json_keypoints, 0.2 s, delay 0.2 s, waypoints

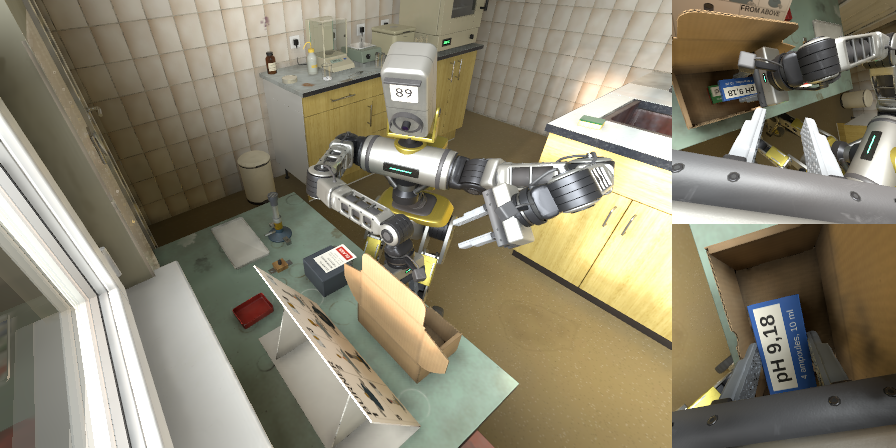R 470 165 125, 11 23 -97, 90 -43 0, 49. L 435 255 363, 0 -71 -71, -71 -50 50, 40. Base. Camera 1022 307 831, -66 -40 -63, -49 87 -4
{"right": {"points": [456.2, 136.5, 240.9, 438.4, 179.7, 125.0, 500.8, 149.7, 125.0]}, "left": {"points": [435.2, 340.0, 447.7, 414.0, 240.2, 377.6, 456.6, 270.2, 347.8]}, "base": [0.0, 0.0, 0.000]}

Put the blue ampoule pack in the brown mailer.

{"right": {"points": [463.6, 142.1, 239.5, 447.4, 184.7, 123.7, 507.5, 156.9, 124.0]}, "left": {"points": [435.0, 340.2, 447.8, 413.6, 240.5, 377.7, 456.2, 270.5, 347.8]}}
